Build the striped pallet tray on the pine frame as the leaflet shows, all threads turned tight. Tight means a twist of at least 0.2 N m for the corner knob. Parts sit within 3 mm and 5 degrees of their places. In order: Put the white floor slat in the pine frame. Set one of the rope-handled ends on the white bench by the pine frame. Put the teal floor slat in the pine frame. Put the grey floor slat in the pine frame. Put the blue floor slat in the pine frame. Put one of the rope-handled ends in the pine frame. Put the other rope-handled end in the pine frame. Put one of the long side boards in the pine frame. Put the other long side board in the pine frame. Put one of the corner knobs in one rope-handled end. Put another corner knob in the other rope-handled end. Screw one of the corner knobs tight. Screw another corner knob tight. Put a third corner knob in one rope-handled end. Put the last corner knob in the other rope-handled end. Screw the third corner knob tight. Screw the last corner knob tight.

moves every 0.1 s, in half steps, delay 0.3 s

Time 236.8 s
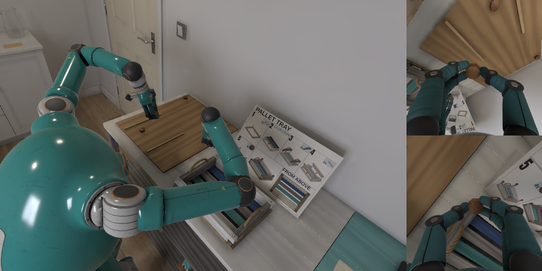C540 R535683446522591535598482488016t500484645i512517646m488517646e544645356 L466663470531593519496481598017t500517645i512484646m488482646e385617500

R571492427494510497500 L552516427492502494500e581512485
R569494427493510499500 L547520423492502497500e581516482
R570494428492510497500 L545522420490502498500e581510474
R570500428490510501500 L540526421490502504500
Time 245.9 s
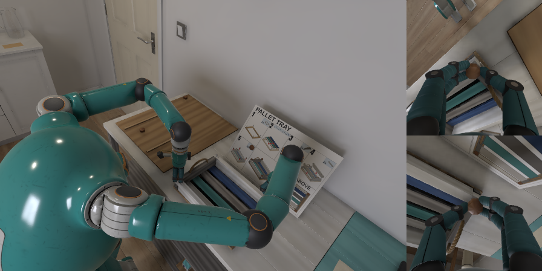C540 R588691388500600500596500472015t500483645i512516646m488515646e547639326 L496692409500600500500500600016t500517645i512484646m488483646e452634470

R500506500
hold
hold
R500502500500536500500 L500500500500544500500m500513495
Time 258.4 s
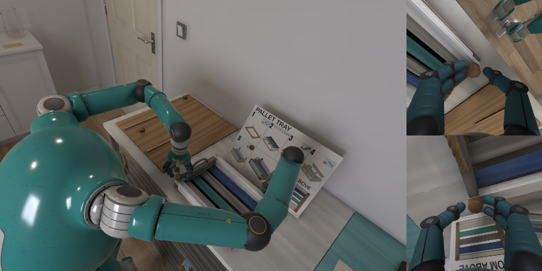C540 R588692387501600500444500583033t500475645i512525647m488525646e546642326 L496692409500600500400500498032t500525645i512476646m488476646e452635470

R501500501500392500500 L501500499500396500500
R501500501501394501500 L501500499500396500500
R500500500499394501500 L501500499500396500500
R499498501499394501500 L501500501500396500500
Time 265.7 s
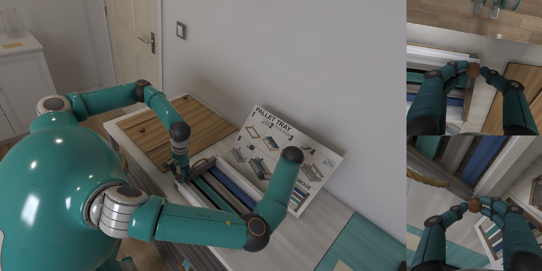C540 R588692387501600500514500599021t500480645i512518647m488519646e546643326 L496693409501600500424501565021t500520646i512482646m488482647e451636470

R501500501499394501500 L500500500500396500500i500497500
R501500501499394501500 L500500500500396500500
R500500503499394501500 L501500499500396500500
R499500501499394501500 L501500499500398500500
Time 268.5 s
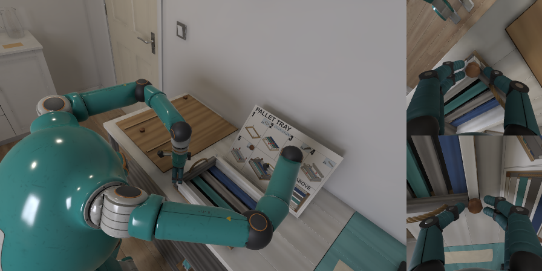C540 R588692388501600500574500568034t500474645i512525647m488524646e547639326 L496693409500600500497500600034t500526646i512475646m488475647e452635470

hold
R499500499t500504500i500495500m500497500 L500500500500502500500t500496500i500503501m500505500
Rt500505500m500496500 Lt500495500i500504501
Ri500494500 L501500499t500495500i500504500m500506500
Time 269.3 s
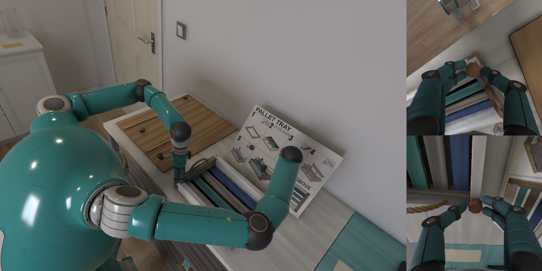C540 R587692388501600500567499574026t500478645i512521647m488521646e546639325 L496693409500600500488500599026t500522645i512478647m488480647e452635470

R499500499500508500500t500505498i500495498m500497499 L500502500500508500500t500494498i500505498m500505498
R499502499500546500500t500511495i500491496m500492497 L500502500500546500500t500488495i500509496m500509496
R500502500500586500500t500514494i500487496m500488496 L501500501500584500500t500484494i500512495m500512495
R500500500500604500500i500488496m500488496 L501500501500600500500
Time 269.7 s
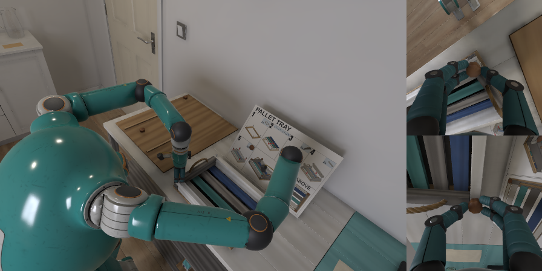C540 R587692388501600500567499574020t500481646i512517647m488520647e546639325 L496692409500600500488500599020t500519646i512482647m488483648e452635470

R500500500501606499500m500488496 L501500499500604500500m500512496
R500500500501608499500 L501500499500606500500
R500500500501608499500 L501500499499606499500
R500500500501608499500 L501500499497606500500
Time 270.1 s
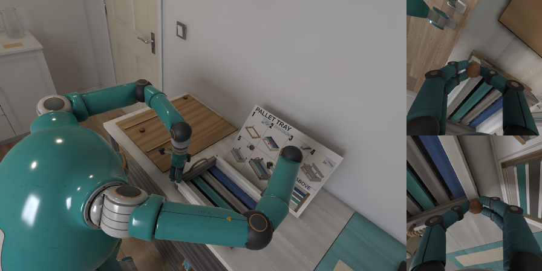C540 R587692388500600500596500529017t500483645i512516646m488519646e547640326 L496693409500600500540500592017t500518645i512483646m488484647e452635470

R500500500501610499500 L501500499500606500500
R500500500500610500500 L500500497500606500500
R500500500500608500500 L500500497500606500500
R500500503501608499500 L500500497500606500500
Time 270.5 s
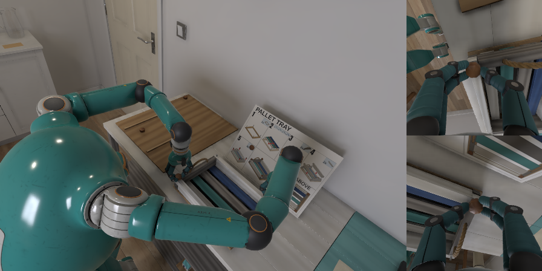C540 R587692388501600500586500450017t500483645i512516646m488519646e547640326 L496693409500600499594500535017t500518645i512483646m488484647e452635470

R499500501501608499500 L500500497499606499500
R499500501501610499500 L499500499499606499500
R499500501500608500500 L499500499500606500500
R499500501501608499500 L500500500500606500500
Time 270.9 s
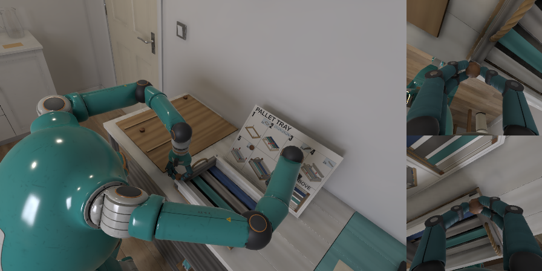C540 R588692388501600500521500402017t500483645i512516646m488519646e547641326 L496693409500600500590500457017t500517645i512483646m488483647e452635469

R499500501501608499500 L500500500500606500500
R499500504501608499500 L500500500500606500500
R499500504501608499500 L500500500500606500500
R497500503501608499500 L500500500497606500500
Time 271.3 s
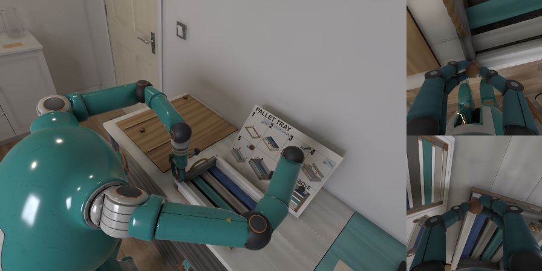C540 R588692387501600500442500418017t500483645i512516646m488519646e546641327 L496693408500600500531500405017t500517645i512482646m488483647e452636469

R499502501501606499500e501496499 L500500500497604500500
R499502501501608499500 L500500500499606499500
R499500501501610499500 L500500500500608500500
R500500503501608499500 L500500500500606500500
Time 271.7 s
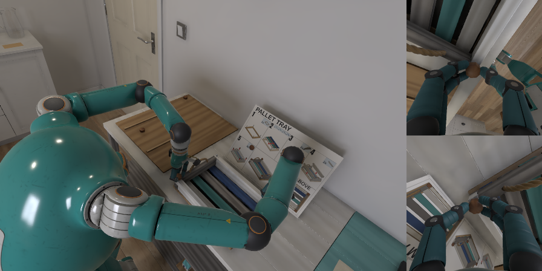C540 R588692387501600500401501487017t500483645i512516646m488518646e546642327 L496693409500600500453500412017t500517645i512483646m488483647e452636470

R500502503501608499500 L500500500500606500500
R500502500501608499500 L501500501499604499500
R500500500501608499500 L501500501500606500500
R500502500501608499500 L501500501500606500500
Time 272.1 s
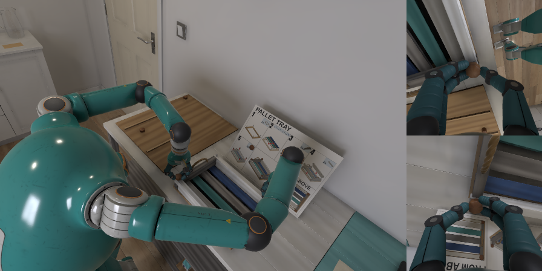C540 R588692387501600500423501564017t500483645i512516646m488518646e547642326 L495693409500600500404500473017t500517645i512483646m488483647e452636470

R500502500501602499500 L501500501500598500500
R501500499500562500500 L500500500500560500500
R501500499500522500500 L500500500500522500500
hold
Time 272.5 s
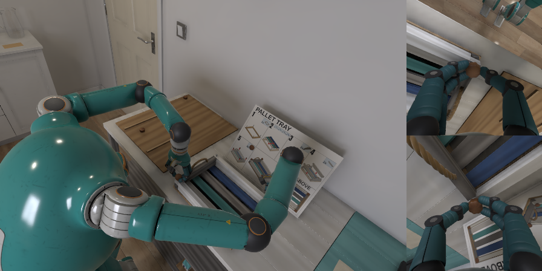C540 R588692387500600500495500600017t500483645i512516646m488518646e547643326 L496693409500600500414500551017t500517645i512483646m488483647e452636470

hold
R501502499499496499500t500510496i500492497m500492497 L500500500500498500500t500490496i500509497m500510496
R501502499499494499500t500503499i500497499m500497499 L500500500500494500500t500496499i500503499m500503499
R501500499500488500500t500499500i500501500m500501500 L500500500500488500500t500501500i500499500m500499500
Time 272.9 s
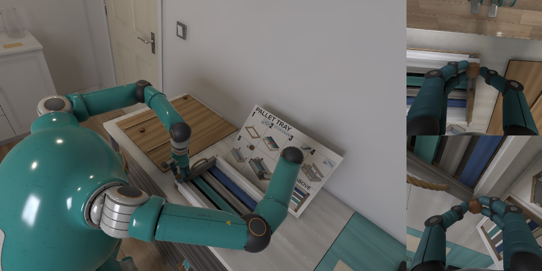C540 R588692387500600500523499597017t500483645i512516646m488518646e546643326 L496693409500600500431500572017t500517645i512483646m488483647e452636470

R503500497499476501500t500498500i500502500m500502500 L500500500500476500500t500502500i500498500m500498500
R504502499499444501500t500497500i500503500m500503500 L499500499500444500500t500503500i500497500m500497500
R503502500499410501500t500496500i500503500m500504500 L499500499500410500500t500504500i500496500m500496500e500494500
R500500500499396501500t500494500i500506499m500505500 L500500497500396500500t500506500i500494500m500493500
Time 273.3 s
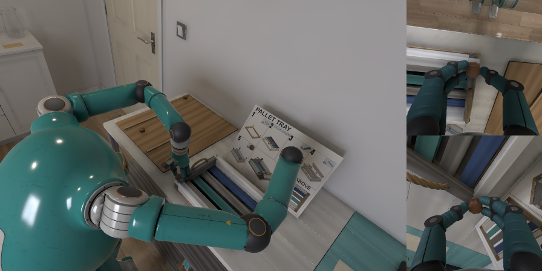C540 R588692387501600500518500598019t500482645i512517646m488519646e546643326 L496693409501600500427500569019t500518645i512482647m488482647e452636470

R500498500500394500500i500506500m500503501 L501500499500394500500i500496500m500495500
R501500501500394503500i500504500 L499500499500392500500
R501500501499394501500 L499500499500392500500
R500500503500394500500 L501500499500394500500
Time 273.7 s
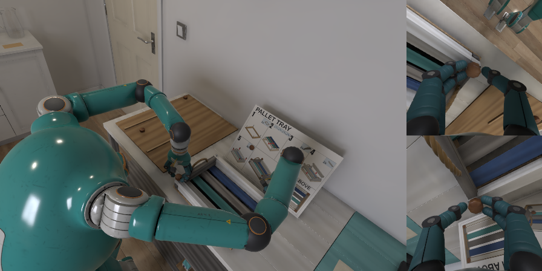C540 R588692387501600500461501592027t500478645i512521646m488523646e547642326 L496693409500600500401500517028t500523645i512478647m488478647e452635470

R500498503499394501500t500499501 L501500499500394500500
R500500503499394501500 L501500499500394500500
R500500503499394501500 L503500500500392500500
R499500501499394501500 L503500500500392500500
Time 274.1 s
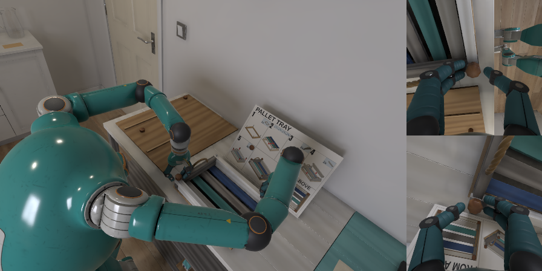C540 R588692388501600500406501535033t500475645i512525646m488525647e547642326 L496693409500600500420500439034t500526645i512475647m488475647e452636470

R499500501500394503500 L503500500500394500500
R499500501501394501500 L501500501500394500500
R499500501500394500500 L501498501501392501500
R497500500499394501500 L501498501501394501500
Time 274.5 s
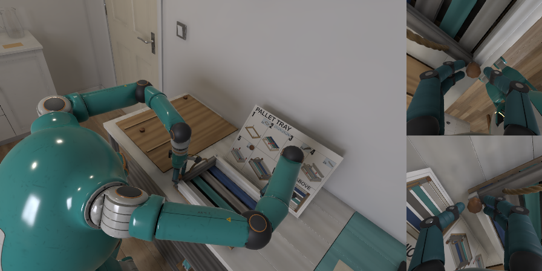C540 R588692388501600500410500457034t500474646i512525646m488525647e547641327 L496693408500600500489500401034t500526645i512475647m488475647e452636470

R497500500499394501500 L500500500500394500500
R497500500499394501500 L501500501500394500500
R499500499499394501500 L501500501500392500500
R499498499499394501500 L500500500500392500500e500492500
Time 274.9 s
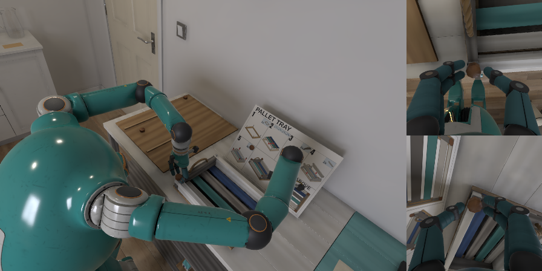C540 R588692388500600500469500405034t500474646i512525646m488525647e547641327 L496693409500600500565500424034t500526645i512475647m488475647e452636469

R499498499500394500500 L499500501501394501500
R500500497501396501500 L499500504501394501500
R500500497500394503500 L499500501500392500500
R499500499499394501500 L499500501500394500500
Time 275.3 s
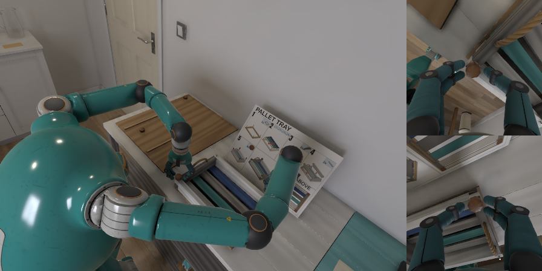C540 R587692388500600500548499412034t500474646i512525646m488525647e547640326 L497693409500600499600500495034t500526645i512475647m488475647e452635470

R500500500499394501500 L499500501501394501500
R501500499499394501500 L497500500501394501500
R500500500499394501500 L499500499500392500500
R500500500499394501500 L499500499500392500500
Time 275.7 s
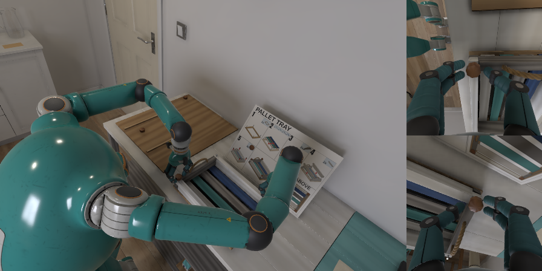C540 R587692388500600500596500473034t500474646i512525646m488525647e547640325 L496693409500600499572500569034t500526645i512475647m488475647e452634470

R500500500499402501500 L497500500500402500500
R501500499501438501500 L500500500500440500500
L500500500500478500500
R500500500500498500500
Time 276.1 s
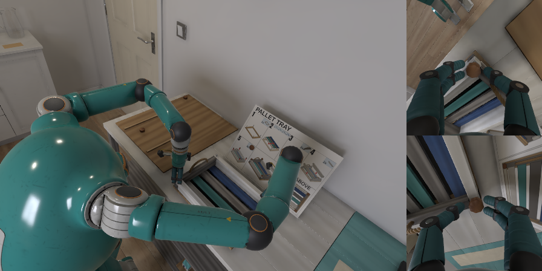C540 R587692387501600500586500551034t500474646i512525646m488525647e547639326 L496693409500600500499500600034t500526645i512475647m488475647e452634470

hold
Rt500505500i500496500m500495500 Lt500496500i500504500m500506499
Rt500506500 Lt500495500i500505500
Rt500506500i500495500m500494500 Li500505500m500506500
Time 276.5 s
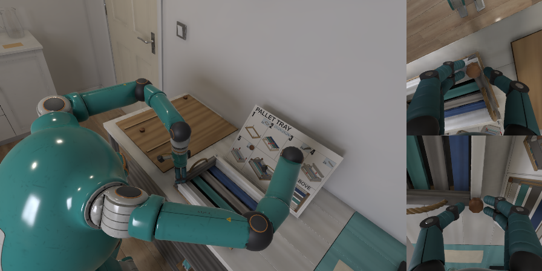C540 R587692387500600500569500573034t500474646i512525646m488525647e547639325 L496693409500600500472501596034t500526645i512475647m488475647e452634470

Rt500506500i500495500m500494500 L503500500500502500500t500495500i500505500m500505500
Rt500506500m500499500 Lt500495500i500505500m500505500
Rt500506499i500495500 Li500505500m500505500
Rt500505498i500497499m500494498 Lt500499500i500501500m500501500
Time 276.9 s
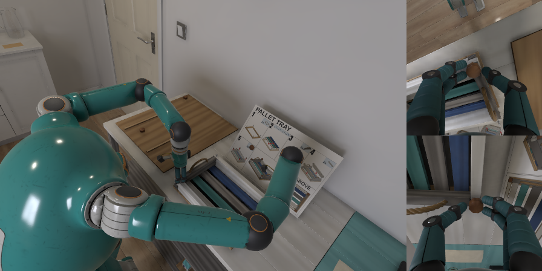C540 R587692387500600500569500572025t500479646i512521646m488521647e547639325 L496693409500600500472501596025t500522645i512479647m488480646e452634470

Rt500513494i500490496m500486495 Lt500490496i500508497m500508497
R501500499500508500500t500518491i500485494m500481493 L500502500500508500500t500480491i500515494m500515494
R500500500500544500500i500486495m500483494 L500502500500540500500t500474487i500520491m500520491
R500500500500580500500 L501500501500576500500
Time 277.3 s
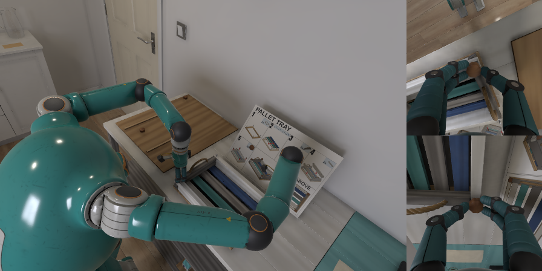C540 R587692387501600500569500572019t500483646i512519647m488520647e547639325 L496692409500600500473501596020t500520646i512482647m488482647e452634470

R500500500501598499500 L501500501500592500500t500475488i500520492m500520492
R500500500500602497500 L501500501500594500500t500476488
R500500500499602499500t500520491i500485495m500481493 L500500500500596500500
R500500500501600499500t500519492i500486495m500482494 L500500500500596500500
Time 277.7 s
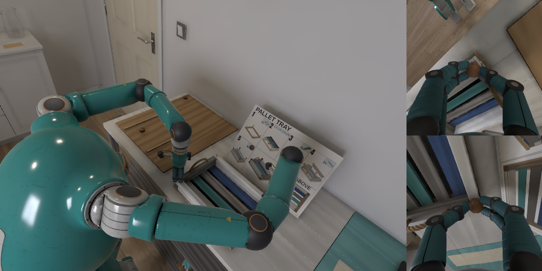C540 R587692388500600500592500539017t500484645i512517646m488519647e547639326 L496693409500600499512500599016t500517645i512484646m488484646e452634470

R500500500501602499500t500517492i500487495m500484494 L500500500500596500500
R500500500501602499500 L500500500500598500500
R500500503501602499500 L501500499500598500500
R499500501501602499500 L501500499499596499500
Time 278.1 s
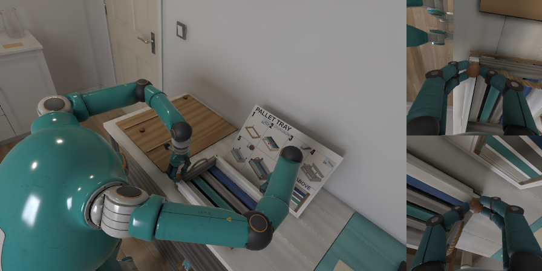C540 R587692388501600500593499463017t500484645i512517646m488518647e547640326 L496693409500600499575500567016t500517645i512484646m488484646e452635470

R499500501500602500500t500518492m500483494 L501500499499596499500
R499500501500602500500t500521490i500484494m500481492 L501500499500596497500
R499500501501602499500t500523489i500482493m500479492 L501500499500596497500
R499500501501600499500t500524488i500481492m500478491 L501500499500596500500
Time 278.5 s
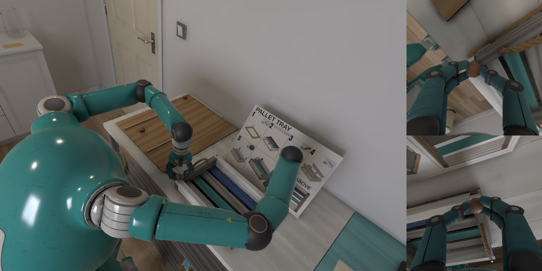C540 R588692388501600500541500409017t500484645i512517646m488518647e547640326 L497693409500600499600500499016t500517645i512484646m488484646e452635470

R499500501501602499500 L501500499500598500500
R497500503501602499500 L501500499499596499500
R497500503501602499500 L501500499499596499500
R497500503503602500500 L501500499499596499500
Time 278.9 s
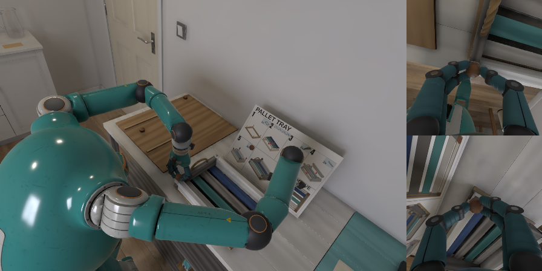C540 R588692388501600500465500406016t500484645i512517646m488518647e547641327 L496693409500600500574500432016t500517644i512484646m488484646e452635469

R497500503503600500500 L501500499499596499500
R499500504501600499500 L500500500499596499500
R497500506500596500500 L500500500497592500500
R497500503501586499500 L501502499497586500500
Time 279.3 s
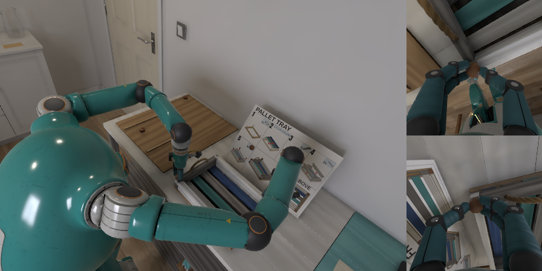C540 R589692387501600500409501458016t500484645i512516646m488518646e547642326 L496693408500600500509500400016t500517644i512484646m488484646e452635469

R497500503501572499500e499494496 L501500499499574499500
R497500503501562499500 L500500497500562500500
R499500504501552501500 L501502499500552500500
R499500504501542501500 L501500499497542500500
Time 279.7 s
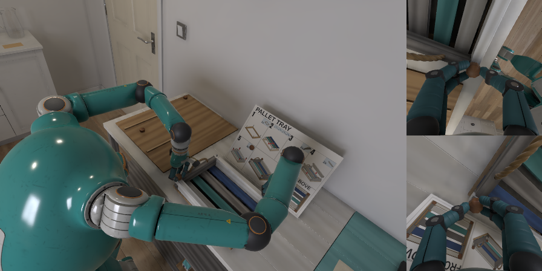C540 R589692387501600500403501525016t500484645i512516646m488518646e547642327 L496693409500600500445500416016t500517645i512484646m488484646e452636470

R499500504501534499500 L501500499497534500500
R499500504501530499500 L500500497500530500500
R500500503500526500500 L500500497500526500500
R500500503500520500500 L501500499499520501500
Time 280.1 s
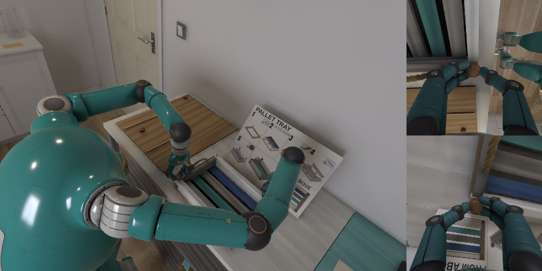C540 R588692387500600500419500559016t500484645i512516646m488518646e547642327 L496693409500600500419500442016t500517645i512484646m488484646e452636470

R500500503500512500500 L500500500499512501500
hold
hold
R500500503500494500500t500519491i500487495m500484494 L500500497500498500500t500482492i500515494m500516494
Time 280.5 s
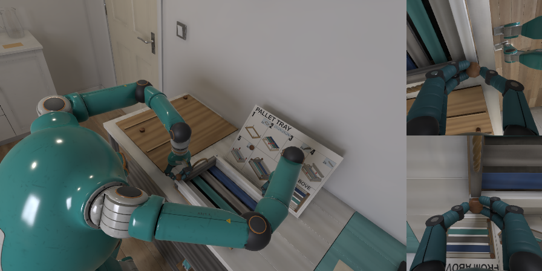C540 R588692387500600500431500572016t500484645i512516646m488518646e547642326 L496693409500600500410500457016t500517645i512484646m488484646e452636470

R500500503500490500500t500507498i500495499m500494499 L501500499500494500500t500494498i500505498m500505498
R500500503500488500500t500499500i500501500m500501500 L501500499500488500500t500501500i500499500m500499500
R499500501500482500500t500498500i500502500m500502500 L500502500500476500500t500502500i500498500m500498500
R499502501500466500500t500498500i500503500m500503500 L500502500500446500500t500503500i500497500m500497500
